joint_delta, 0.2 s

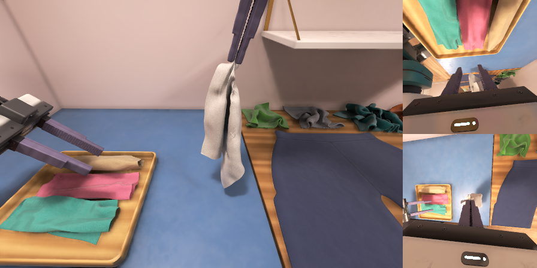R joints 131 8 -87 55 119 -103 -122, 486 -5 347, 17 19 -97, -2 -98 -20, 3. L joints 112 90 -97 109 133 -79 -57, 387 292 144, 15 -70 -70, 98 21 0, 49. Torso joints 201. Base. Head 8 36. Camera 157 12 406, 80 11 -59, 14 -99 0

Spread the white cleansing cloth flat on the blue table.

R496503510514490507422501 L483503490518523547481500 B500500500 E500500
